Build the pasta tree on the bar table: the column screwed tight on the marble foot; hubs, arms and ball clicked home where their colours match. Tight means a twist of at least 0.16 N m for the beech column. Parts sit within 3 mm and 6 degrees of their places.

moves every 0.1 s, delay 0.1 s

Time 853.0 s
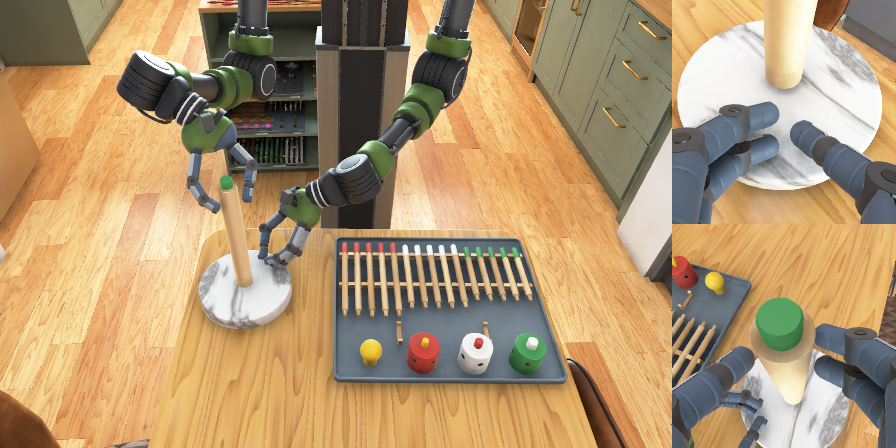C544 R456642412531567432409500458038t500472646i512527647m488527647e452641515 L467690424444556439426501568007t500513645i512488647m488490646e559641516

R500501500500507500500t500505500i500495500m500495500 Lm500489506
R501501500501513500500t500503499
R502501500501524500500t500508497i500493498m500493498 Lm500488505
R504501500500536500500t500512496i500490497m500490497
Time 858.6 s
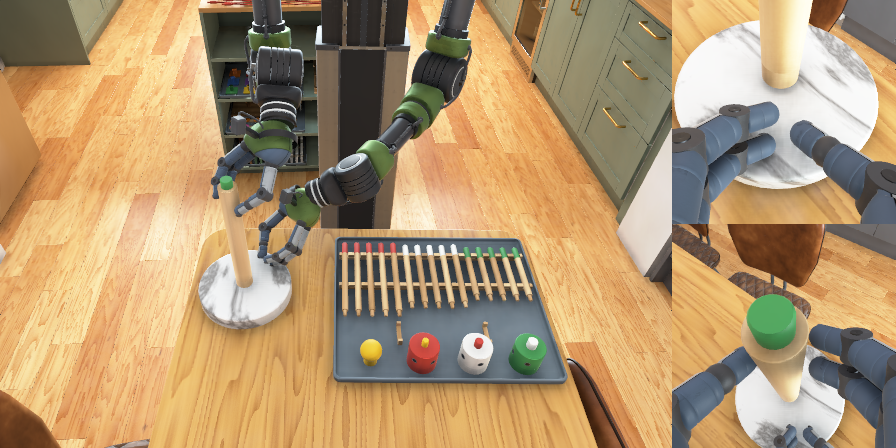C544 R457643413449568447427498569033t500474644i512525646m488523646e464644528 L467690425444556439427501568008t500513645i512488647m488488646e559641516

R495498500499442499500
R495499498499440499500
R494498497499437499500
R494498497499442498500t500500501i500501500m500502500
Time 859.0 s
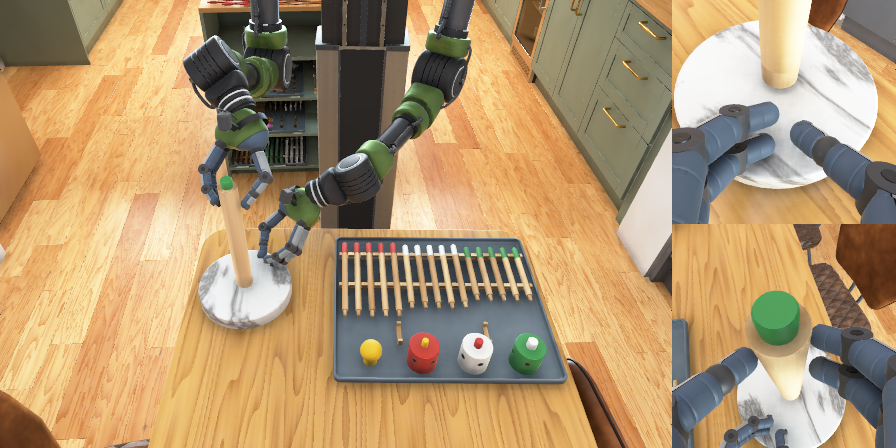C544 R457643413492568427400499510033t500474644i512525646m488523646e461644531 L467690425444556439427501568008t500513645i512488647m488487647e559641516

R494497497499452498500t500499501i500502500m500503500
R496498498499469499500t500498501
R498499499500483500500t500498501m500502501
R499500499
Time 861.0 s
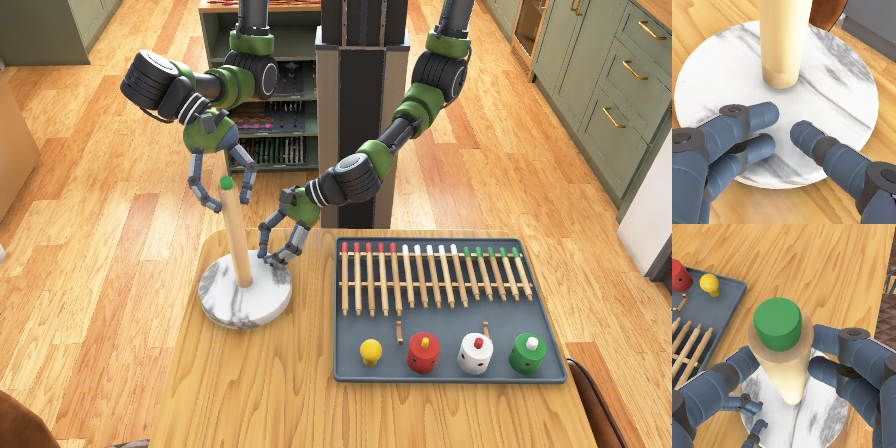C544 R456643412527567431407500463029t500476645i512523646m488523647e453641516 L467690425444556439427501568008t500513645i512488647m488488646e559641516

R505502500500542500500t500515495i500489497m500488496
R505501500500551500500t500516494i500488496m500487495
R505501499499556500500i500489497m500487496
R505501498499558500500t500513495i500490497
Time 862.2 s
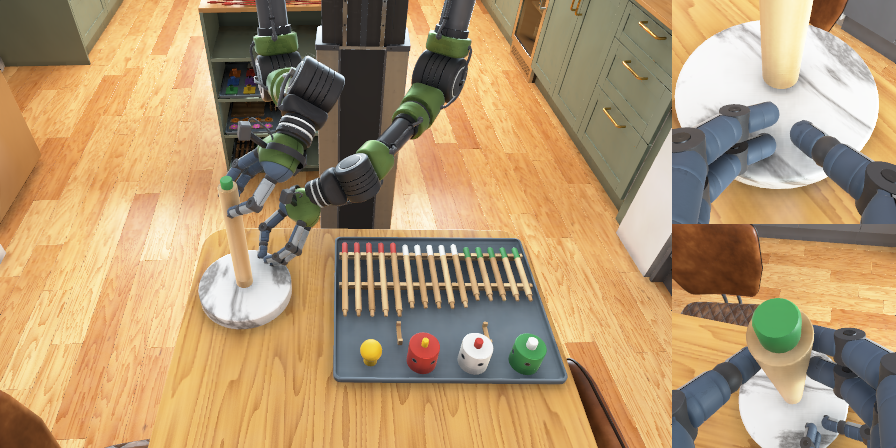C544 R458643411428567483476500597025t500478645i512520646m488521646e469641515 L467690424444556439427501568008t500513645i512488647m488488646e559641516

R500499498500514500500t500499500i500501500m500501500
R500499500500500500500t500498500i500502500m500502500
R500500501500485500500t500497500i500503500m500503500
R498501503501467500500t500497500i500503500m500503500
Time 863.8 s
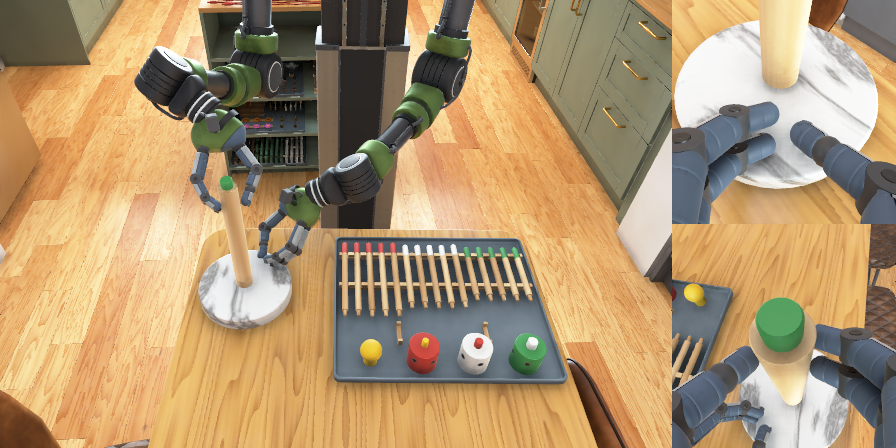C544 R456643412523566429405499468031t500476645i512524646m488523647e455642520 L467690425444556439427501568008t500513645i512488647m488488647e559641516

R499501499501499500500t500505499i500496499m500495499
R501501499501511500500t500514495i500489497m500488496
R503501499501524500500t500520492i500485495m500484495
R504501499501536500500t500516494i500487496m500486495
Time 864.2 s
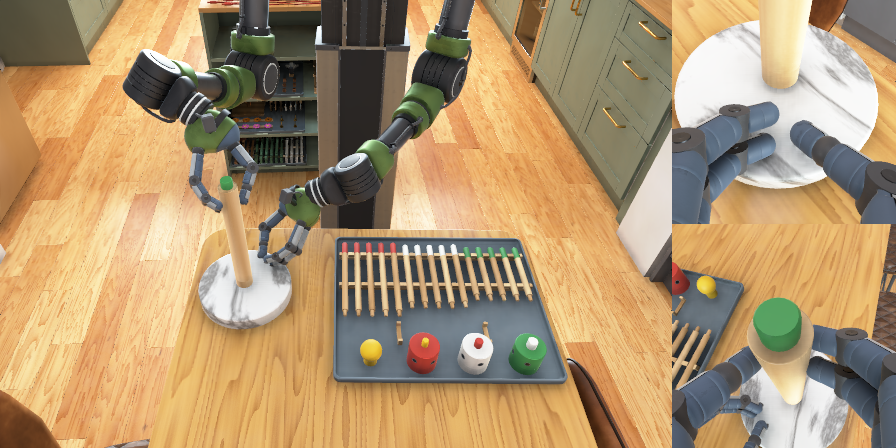C544 R456643412525567430406500466026t500478644i512521646m488521646e453641517 L467690425444556439427501568008t500513645i512488647m488488647e559641516

R505501499500547500500m500487496
R505502499500554500500t500514496i500489497
R505502498499557500500t500513496m500488496 Lm500482505
R505501497499558500500
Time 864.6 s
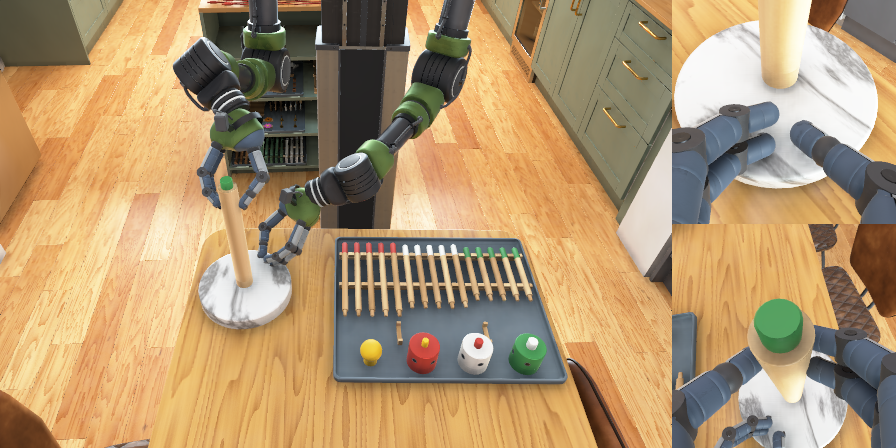C544 R457643412486568428402499518025t500479644i512521646m488521646e460644529 L467690425444556439427501568008t500513645i512488647m488487647e559641516

R505501496499557500500t500512496i500490497m500489497
R504501495499557500500i500491497m500490497
R504501494499556500500
R503501494498556500500
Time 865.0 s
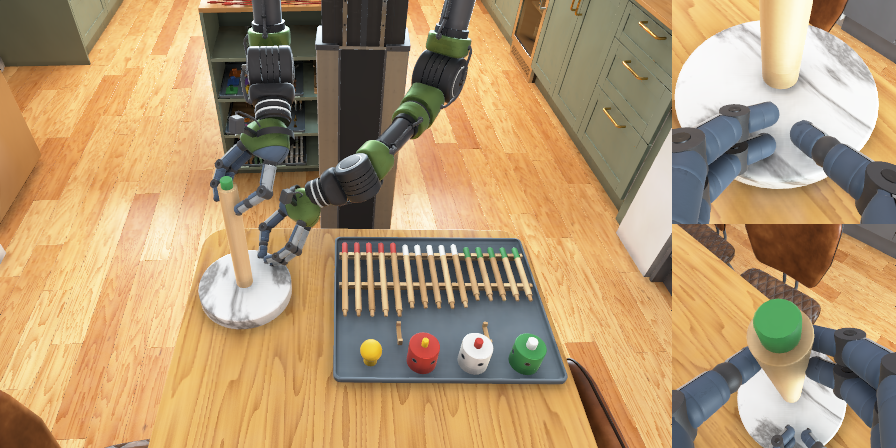C544 R457643412445568451432499574025t500478644i512520646m488520646e463644529 L467690425444556439427501568008t500513645i512488647m488488647e559641516

R502501494499552501500
R501500495499542501500
R501500496499531500500t500507498i500495499m500494499
R500500498499519500500t500501500i500499500m500499500
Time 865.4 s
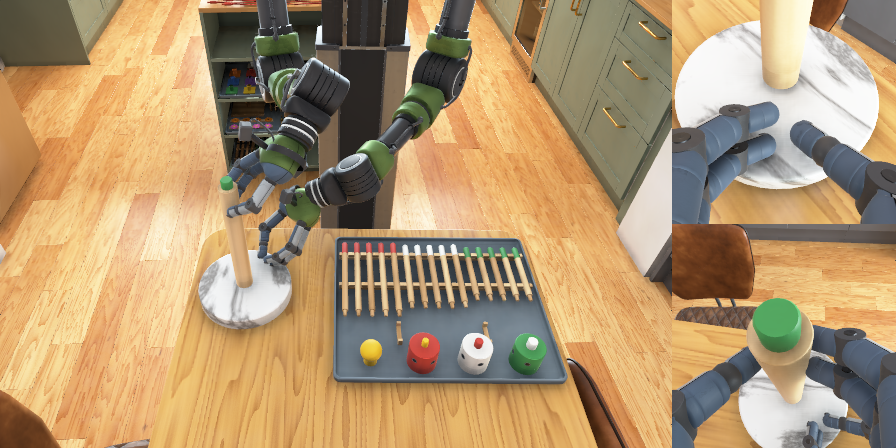C544 R458643411427567486481500598025t500478644i512520646m488520646e470640513 L467690424444556439427501568008t500513645i512488647m488488646e559641516

R500500499500507500500t500499500i500501500m500501500
R499500501500492500500t500498500i500502500m500502500
R498501502501476500500t500497500i500503500m500503500
R497502504501458500500 Lm500481506
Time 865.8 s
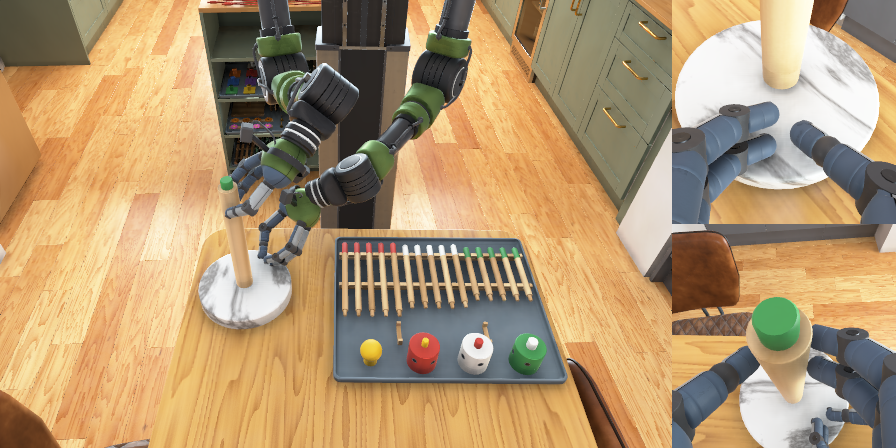C544 R458643411426567490487500599030t500476645i512523646m488523647e472639508 L467690424444556439427501568007t500513645i512488647m488488646e559641516

R496501504500446500500
R495500505499442500500t500499500i500502500m500502500
R495499504499443499500t500499500i500502500m500502500
R495499503499444499500t500499500i500502500m500502500
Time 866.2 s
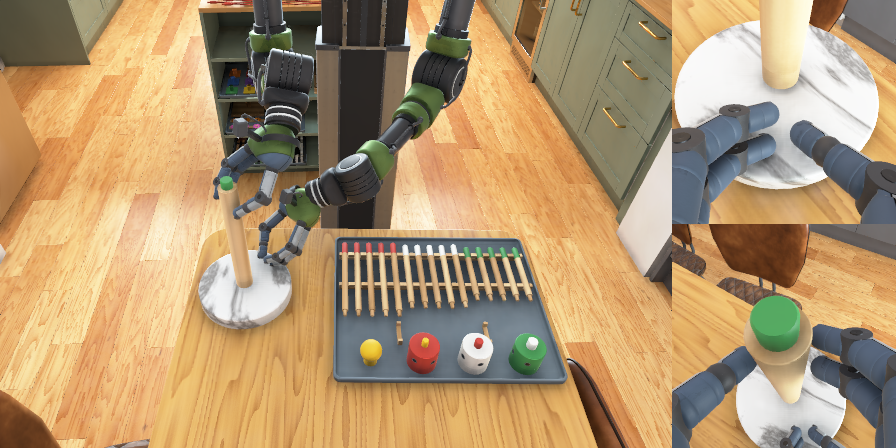C544 R457643412443567452435499576034t500474645i512525646m488525647e465643525 L467690425444556439427501568008t500513645i512488647m488488646e559641516

R496499501499443499500
R496499499499442499500t500499500 Lm500482506
R495499498499439499500
R494499497499438499500
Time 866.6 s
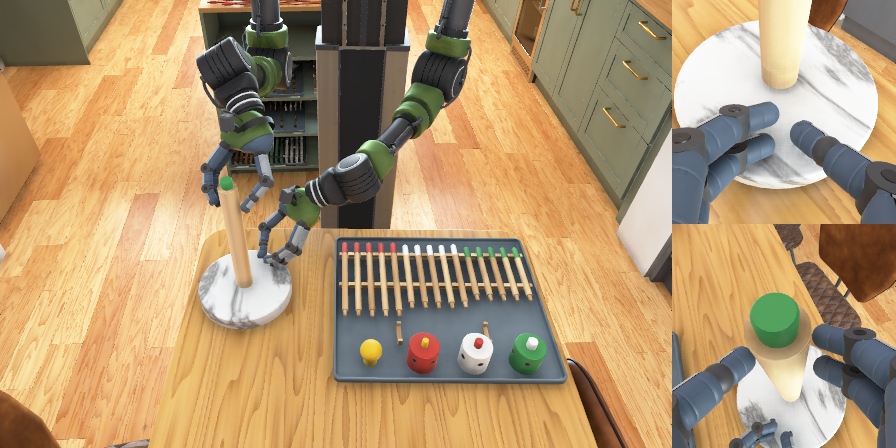C544 R457643413483568428402499522037t500472645i512526646m488526647e461644533 L467690425444556439427501568008t500513645i512488647m488487646e559641516

R493498497499445499500
R494498498499457499500
R496499498500473499500 Lm500482506
R498500499
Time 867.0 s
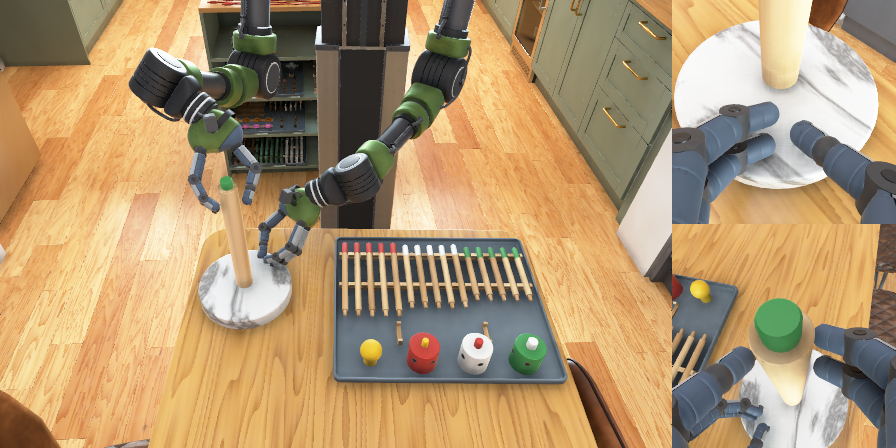C544 R456643412527566430407499464038t500472645i512527646m488527647e454642519 L467690425444556439427501568008t500513645i512488647m488488646e559641516

hold
hold
hold
hold
R500501498501501500500t500504500i500495500m500495500
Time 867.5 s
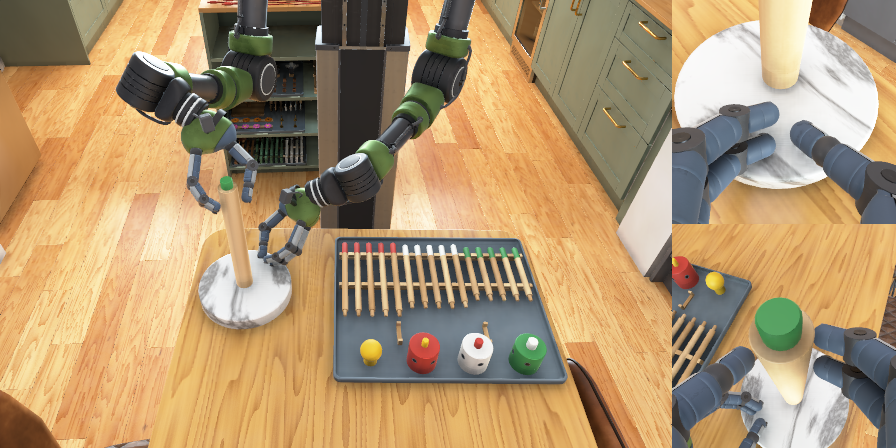C544 R456642412532566432410500457038t500472645i512527646m488527647e452641515 L467690425444556439427501568008t500513645i512488647m488488647e559641516

R500501498501504500500 Lm500482506
R501501499500510500500m500495500
R502501499500518500500i500501500m500499500
R504501500500531500500t500506499i500496499m500495499
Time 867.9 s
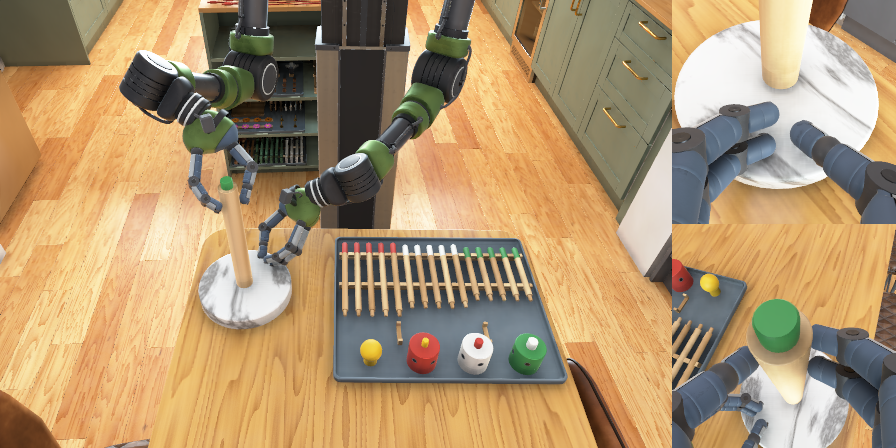C544 R456643412527567431407500463030t500476645i512522646m488522647e453641516 L467690425444556439427501568008t500513645i512488647m488488646e559641516

R505501500501542500500t500513496i500489497m500489497
R505501500500551500500t500519492i500484495m500483494
R505501499500556500500t500516494i500487496m500485495
R505501498499558500500t500514495
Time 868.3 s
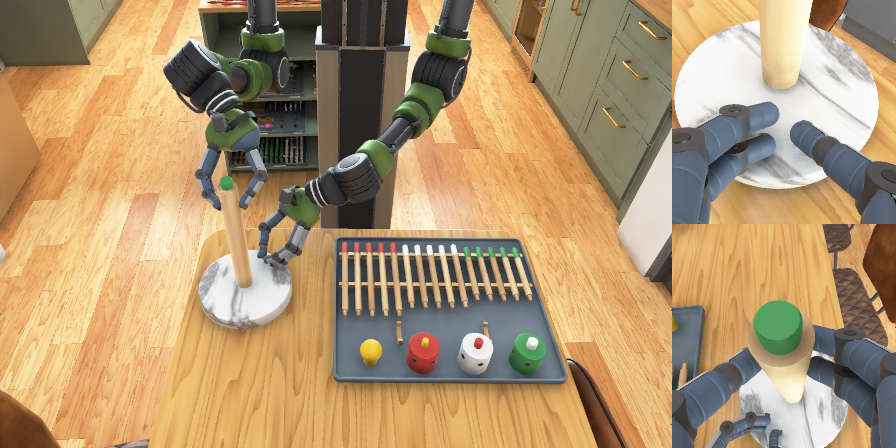C544 R457643412493568427400500509025t500479644i512520646m488521646e459644527 L467690425444556439427501568008t500513645i512488647m488488647e559641516

R505501498499558500500t500513496i500489497m500487496
R505500497498557500500
R504500495498556501500t500513496i500490497m500488496
R504500494498556501500t500512496i500491497m500490496
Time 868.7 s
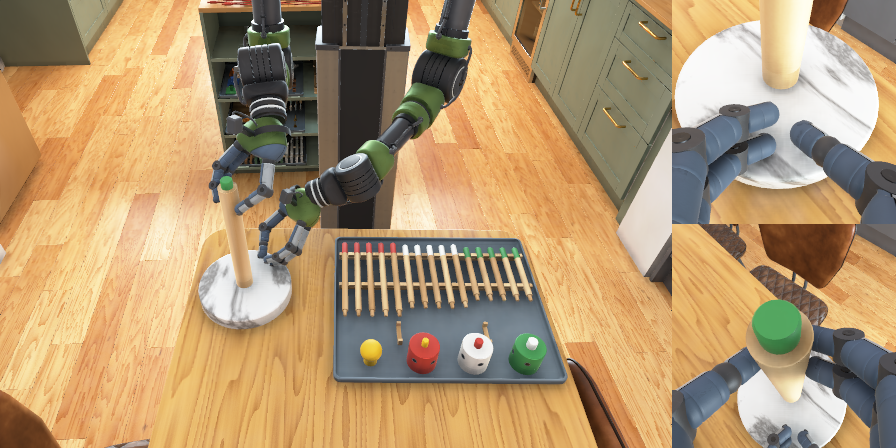C544 R457643412449568447427499568025t500478644i512520646m488520646e463644531 L467690425444556439427501568008t500513645i512488647m488488647e559641516

R503500494499555500500t500511497m500490497
R503500495499547500500i500492497m500491497
R502499496499537500500t500509498i500493498m500492498
R501499497499524500500t500504499i500497499m500497499
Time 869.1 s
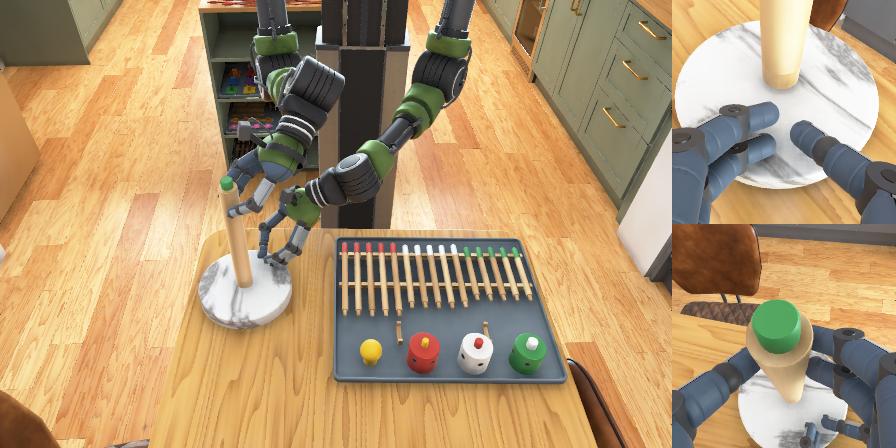C544 R458643411428567483477500597025t500478645i512520646m488520646e469641515 L467690424444556439427501568008t500513645i512488647m488488647e559641516

R500499498499514500500t500500499i500501500m500501500
R500500499500499500500t500498500i500502500m500502500
R500500501500485500500t500497500i500503500m500503500
R498501503501467500500t500497500i500503500m500503500
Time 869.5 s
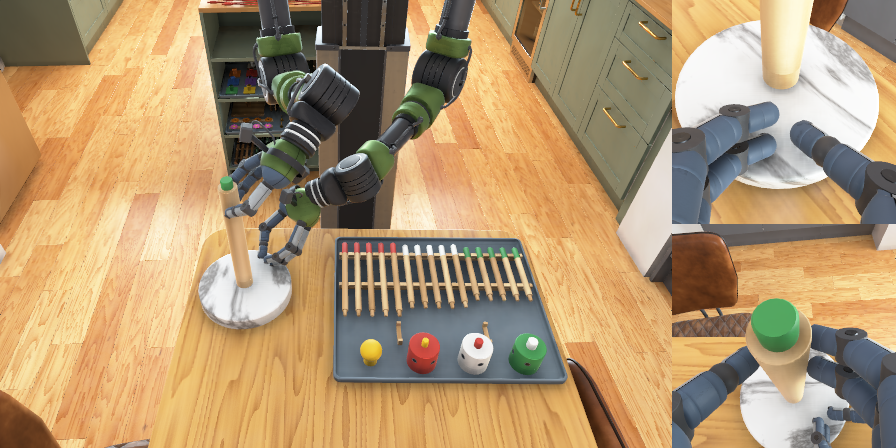C544 R458643411426567492490500599030t500476645i512522647m488522647e472638508 L467690424444556439427501568007t500513645i512488647m488488646e559641516

R496502505501451500500t500498500 Lm500481506
R495501505500443500500i500503500m500503500
R495500505499442500500
R495499503499443499500t500499501
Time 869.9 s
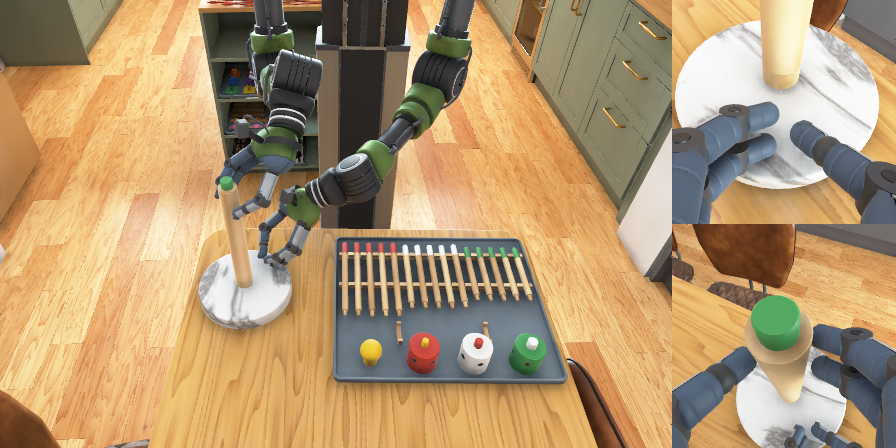C544 R457643412440567457441499581035t500473645i512525647m488526647e466643523 L467690424444556439427501568008t500513645i512488647m488488647e559641516

R495499501499444499500i500501500 Lm500481506
R495499500499443499500
R495499499499441499500
R494499498499437499500
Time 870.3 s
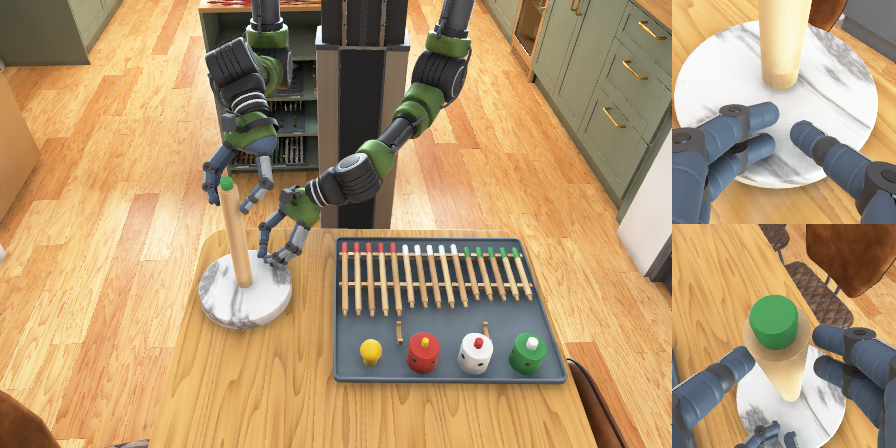C544 R457643413477568430405499530037t500472646i512527647m488527647e461644533 L467690425444556439427501568008t500513645i512488647m488488647e559641516

R494498497499440499500t500505500i500495500m500495500
R494498497499450499500
R495499498500466499500t500505500i500495500m500495500
R497500498501483499500t500503499i500498499m500498499
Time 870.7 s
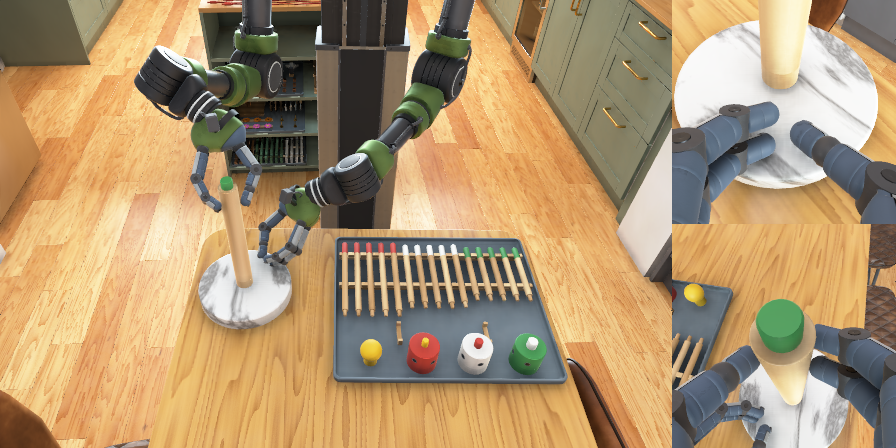C544 R456643412523566429405499468030t500476646i512523647m488523647e455642520 L467690425444556439427501568008t500513645i512488647m488488647e559641516

R499501499501498500500t500507497i500495498m500495498 Lm500482505
R501501499501511500500t500511496i500492498m500492498
R503501500501524500500t500511496i500492498m500492498
R504501500501537500500t500513495i500491497m500490497
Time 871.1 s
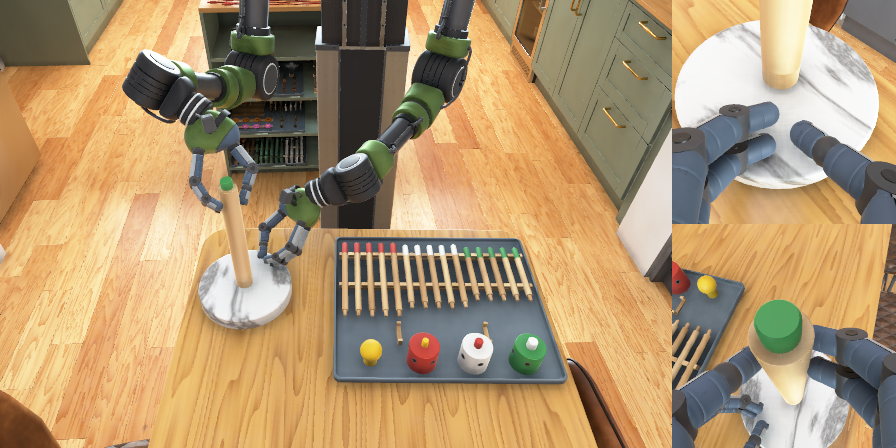C544 R456643412525567430406500466026t500478645i512521646m488522646e453641517 L467690424444556439427501568008t500513645i512488647m488488646e559641516

R505501500500547500500t500512496
R505501499500554500500t500512496i500490497m500489497 Lm500482506
R505501499499557500500t500513496
R505501498499558500500
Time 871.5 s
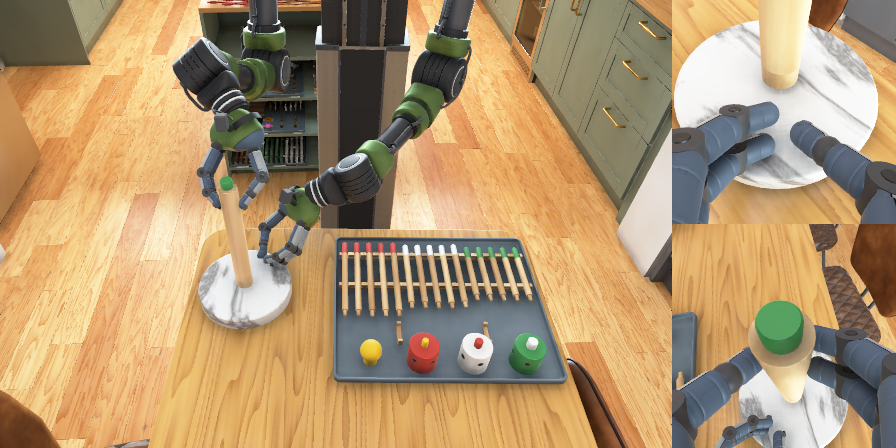C544 R457643412487568428402499518025t500479644i512521646m488521646e460644529 L467690425444556439427501568008t500513645i512488647m488487646e559641516

R504501497499557500500
R504501496499557500500
R504501495498556500500
R503501494498556501500t500512496i500492497m500491497
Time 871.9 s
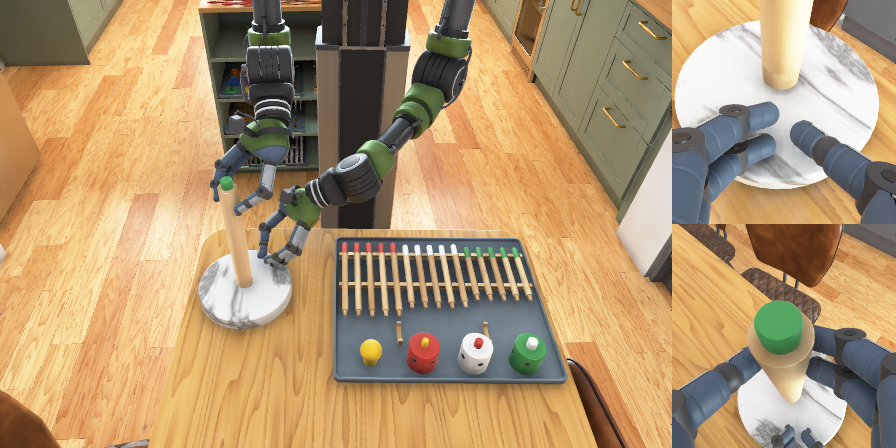C544 R457643412445568451432499574025t500478645i512520646m488521646e463644529 L467690424444556439427501568008t500513645i512488647m488488646e559641516

R502500495499552501500
R502500495499543500500
R501500496499531500500t500507498i500495499m500495499
R500500498499519500500t500501500i500499500m500499500
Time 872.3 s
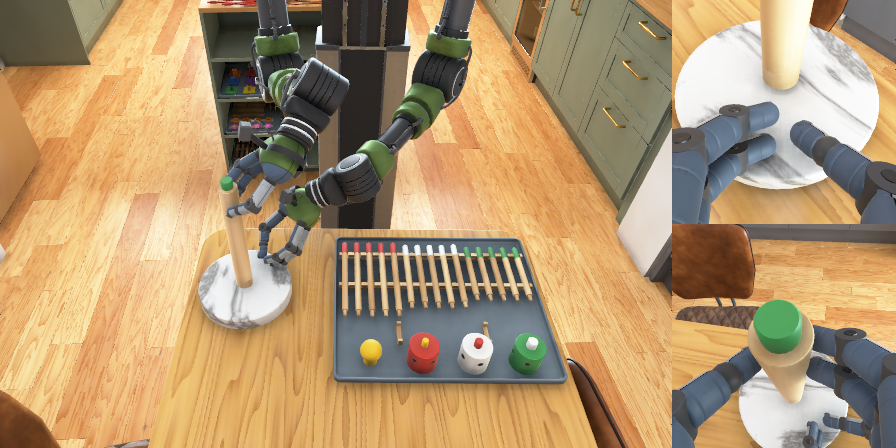C544 R458643411427567486481500598025t500478644i512521646m488521646e470640513 L467690424444556439427501568008t500513645i512488647m488488646e559641516

R500500500500507500500t500499500i500501500m500501500
R500500501500493500500t500498500i500502500m500502500
R499501502501477500500t500497500i500503500m500503500
R497502504501458500500
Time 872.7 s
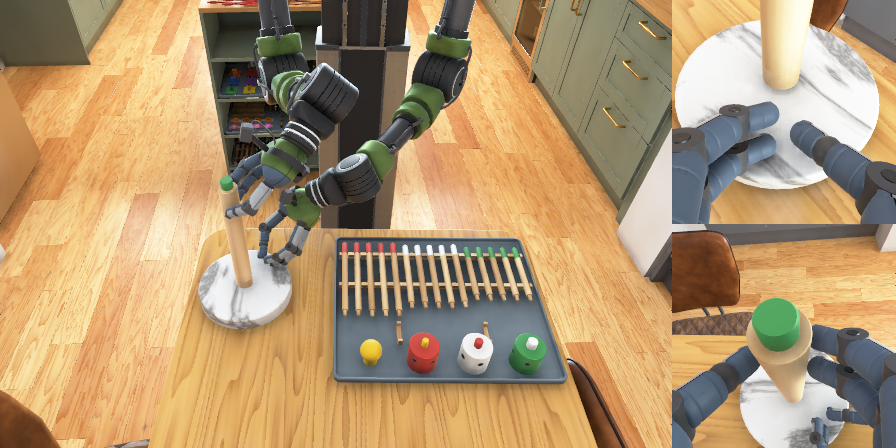C544 R458643411426567490487500599030t500476645i512523646m488523646e472639508 L467690424444556439427501568007t500513645i512488647m488488646e559641516

R496501505501446500500
R495500505499442500500t500499500i500502500m500502500 Lm500481506
R495499504499442499500t500498500i500502500m500502500
R495499502499443499500
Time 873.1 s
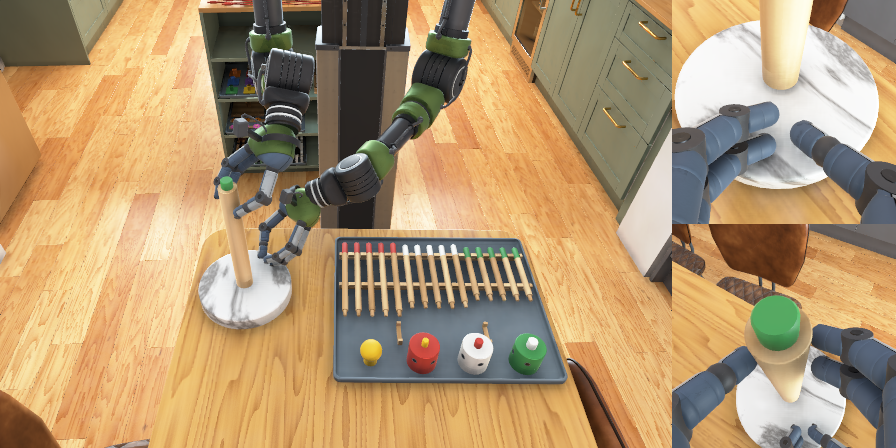C544 R457643412443567453435499576034t500474645i512525646m488525647e465643525 L467690425444556439427501568008t500513645i512488647m488488646e559641516

R495499500499443499500
R495499499498442499500i500501500m500501500 Lm500482506
R495499498499439499500
R494499498499438499500
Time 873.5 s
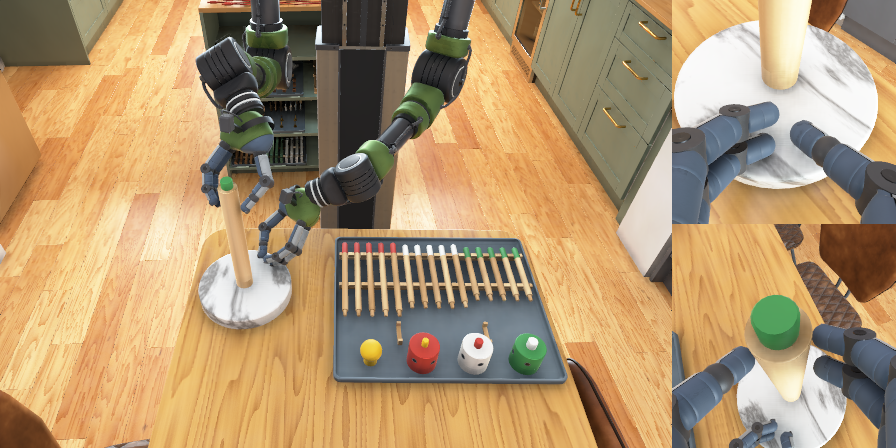C544 R457643412483568428402499522037t500472645i512527646m488527647e461644532 L467690425444556439427501568008t500513645i512488647m488487647e559641516

R493498498499445499500
R494498498499457499500
R496499498500474499500
hold
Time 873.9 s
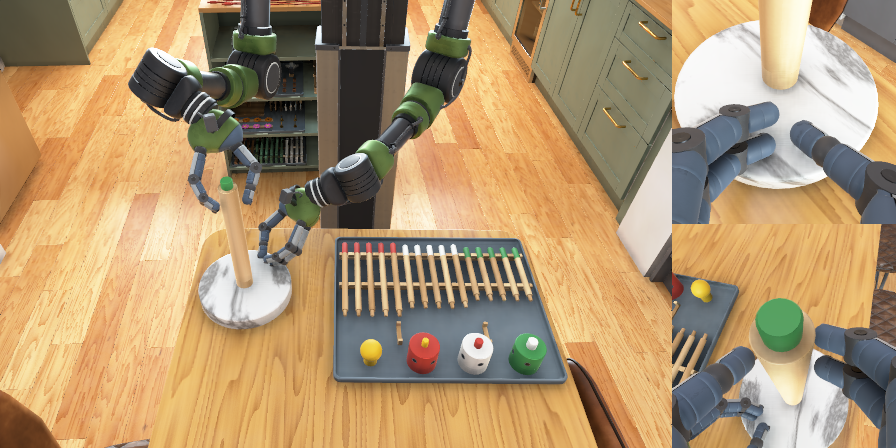C544 R456643412527566430407499464038t500472645i512527646m488527647e454642519 L467690425444556439427501568008t500513645i512488647m488488647e559641516

hold
hold
hold
R499501498501501500500t500504500i500496500m500495500 Lm500482506
R500501498501503500500
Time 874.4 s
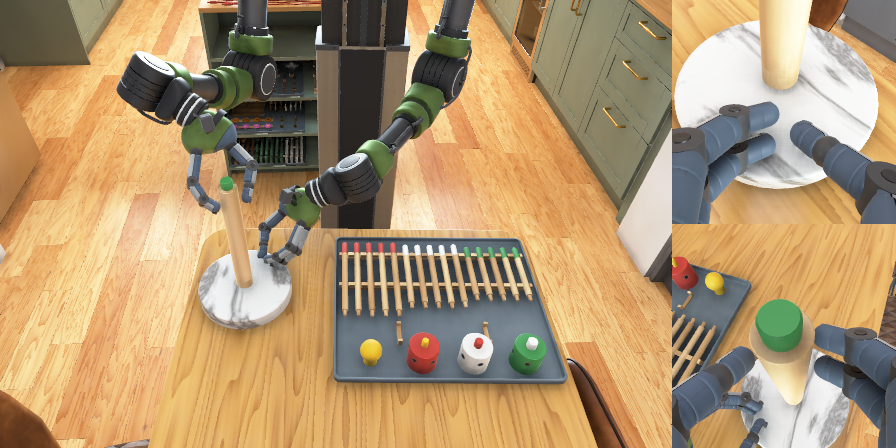C544 R456642412532566432409500458038t500472645i512527646m488527647e452641515 L467690425444556439427501568008t500513645i512488647m488488647e559641516

R501501499500510500500t500504500i500496500m500495500
R502501500500518500500t500499500i500500501m500499500
R503502500500531500500t500507499i500495499m500494499
R505502500501542500500t500516495i500488496m500488496
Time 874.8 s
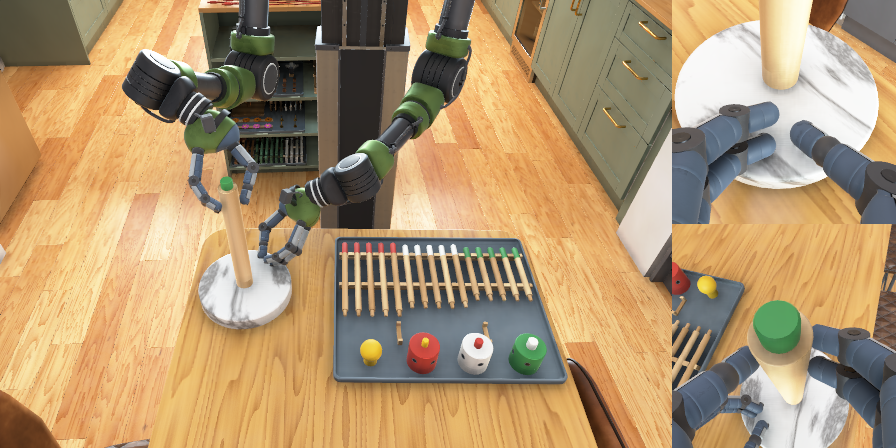C544 R456643412525567430406500466030t500476645i512523647m488523647e454642518 L467690425444556439427501568008t500513645i512488647m488488647e559641516

R506501499500551500500t500522491i500483494m500482494
R505501499500556500500t500518493i500486496m500484495
R505500498499558500500t500516494
R504500497499557500500t500513496i500488497m500486496
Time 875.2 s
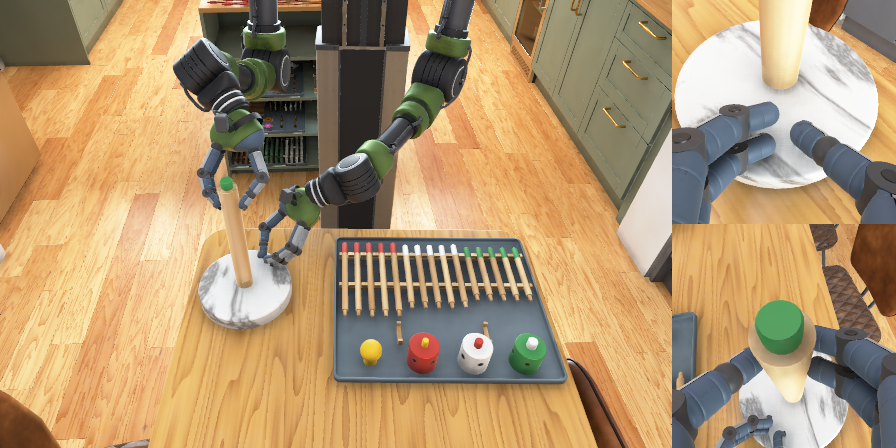C544 R457643412486568428402499518025t500479644i512521646m488521646e460644530 L467690425444556439427501568008t500513645i512488647m488488647e559641516

R504500496498557501500t500513496i500489497m500488496
R504500495498556501500t500512496i500491497m500489496
R504500495498556501500t500511496i500492497m500491497
R503500494498555500500t500511497i500493498
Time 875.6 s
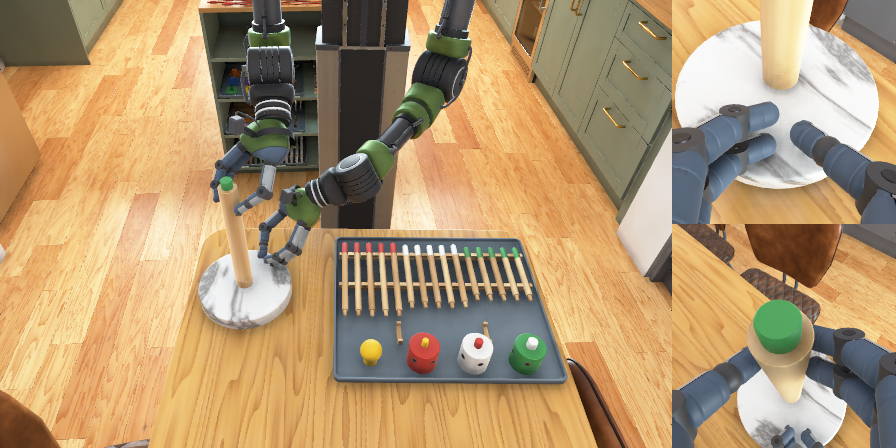C544 R457643412445567451432499574025t500478644i512520646m488520646e464644528 L467690425444556439427501568008t500513645i512488647m488488647e559641516

R502499495499547500500
R501499495499537500500t500509497i500494498m500493498
R501499497499525500500t500504499i500497499m500497499 Lm500481505
R500499498500514500500t500499500i500501500m500501500
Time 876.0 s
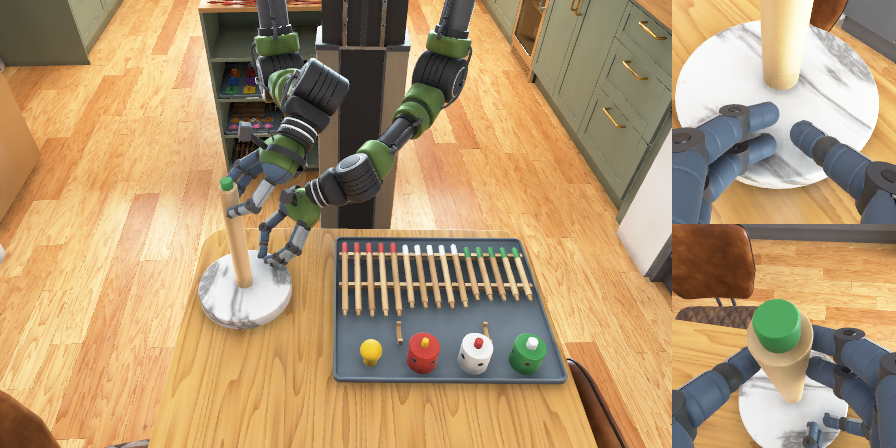C544 R458643411427567486481500598026t500478645i512520646m488521646e471640511 L467690424444556439427501568007t500513645i512488647m488488647e559641516

R500499500500500500500t500498500i500502500m500501500
R499500501500485500500t500497500i500503500m500503500
R498501503500466500500t500497500i500503500m500503500 Lm500481506
R496502505501451500500t500498500
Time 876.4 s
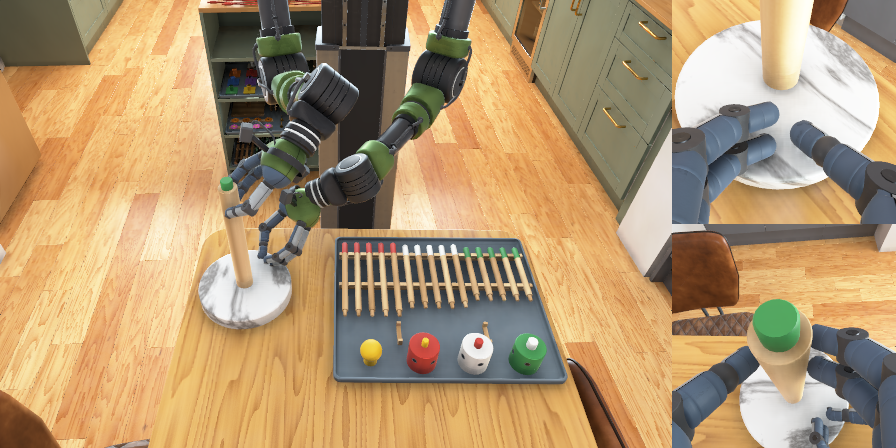C544 R458643411426567490487500599030t500475645i512523647m488523647e472639509 L467690424444556439427501568008t500513645i512488647m488488646e559641516

R496501505500443500500i500503500m500503500
R495500505499442500500t500499500
R495499503499443499500
R495499502499443499500t500499501 Lm500481506
